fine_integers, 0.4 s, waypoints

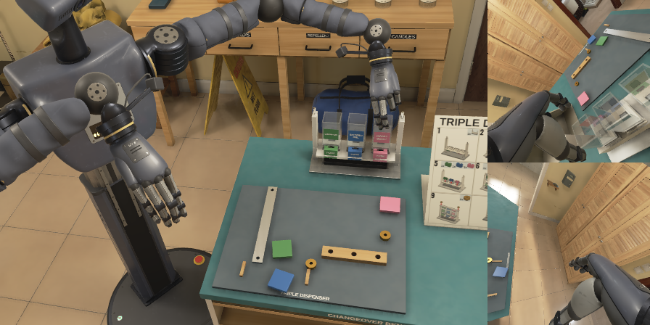R 484 -58 445, 0 0 -100, 100 0 0, 96, tips 15 -12 123, 21 106 124, 4 106 125, -13 107 122, -28 104 102. L 457 634 208, 21 15 -97, -61 79 -1, 82, tips 15 2 125, 23 -95 125, 6 -95 125, -10 -40 66, -21 -39 59. Base. Camera 1115 -275 1123, -60 39 -70, 63 77 -12
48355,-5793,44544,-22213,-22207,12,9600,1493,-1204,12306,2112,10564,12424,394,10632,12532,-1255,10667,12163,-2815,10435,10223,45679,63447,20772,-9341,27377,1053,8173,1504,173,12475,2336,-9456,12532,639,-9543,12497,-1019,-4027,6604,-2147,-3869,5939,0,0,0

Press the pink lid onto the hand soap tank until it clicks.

48382,-5822,44532,-22210,-22205,8,9600,1492,-1200,12307,2112,10562,12425,393,10631,12533,-1256,10666,12164,-2816,10434,10224,51575,57586,20725,-9366,27462,1005,6596,1505,-768,12437,2336,-8736,12555,640,-8790,12536,-1022,-4033,6612,-2118,-3861,5930,1,3,-1
